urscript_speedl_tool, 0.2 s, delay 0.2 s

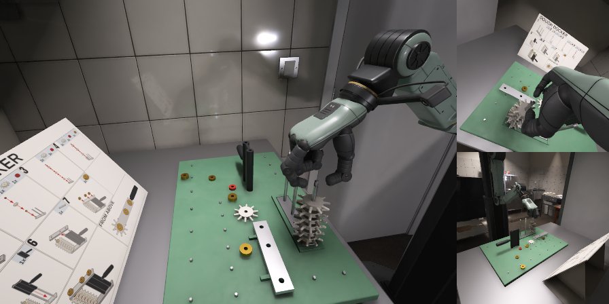R 158 255 338, 1 99 -11, -100 0 -9, 21, tips 23 28 129, 23 83 131, 8 53 80, -13 50 71. Base. Camera 422, -2 46 89, 100 4 0

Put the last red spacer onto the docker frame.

speedl(in_tool([-0.087, 0.061, -0.040, 0.11, -0.25, 0.53]), a=5)
rq_move(208)
set_thumb([0.000, 0.000, 0.000])
set_index([0.000, 0.000, 0.000])
set_middle([0.000, 0.001, 0.012])
set_ring([0.000, 0.001, 0.005])
set_base([0.000, 0.000, 0.00])
